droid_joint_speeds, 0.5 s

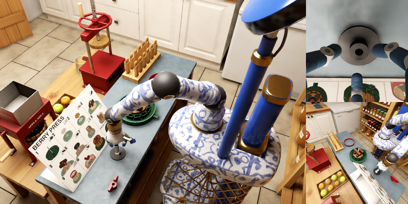R joints -63 47 -34 109 41 36 -57, 419 260 55, 1 0 -100, 50 87 0, 50, tips 0 -33 147, 29 16 146, -28 16 146. Torso joints 579. Base. Camera -25 831 1164, 28 -62 -74, -91 -42 1

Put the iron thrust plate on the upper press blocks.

[0.07, 0.11, 0.11, -0.04, 0.06, -0.10, -0.04, 0.91, 0.000, 0.030, -0.010, -0.032, -0.018, -0.012, 0.033, -0.018, -0.012, 0.000, 0.000, 0.000, 0.000]
